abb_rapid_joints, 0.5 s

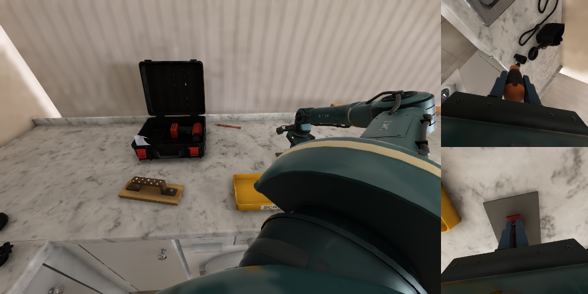R joints 67 101 -99 70 -73 62 -83, 219 -710 30, 1 0 -100, 73 -69 1, 8. L joints 96 78 -84 140 -116 78 149, 420 272 247, 64 0 -77, 76 -10 64, 32. Torso joints 492. Base. Head -48 38. Camera 87 -64 523, 53 -59 -61, -74 -67 0
T_ROB_R: MoveAbsJ [67.1,101.4,-98.9,69.9,-73.4,62.1,-82.6], vmax, fine, tool0;
T_ROB_R: g_MoveTo 7.8;
T_ROB_L: MoveAbsJ [95.9,77.9,-83.8,140.2,-115.7,78.3,149.0], vmax, fine, tool0;
T_ROB_L: g_MoveTo 32.4;
Set_torso [492.5];
Set_base [0.0,0.0,0.0];
Set_head [-48.1,37.8];

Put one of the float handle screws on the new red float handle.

T_ROB_R: MoveAbsJ [67.0,101.4,-99.0,70.0,-73.4,61.9,-82.6], vmax, fine, tool0;
T_ROB_R: g_MoveTo 25.8;
T_ROB_L: g_MoveTo 0.0;
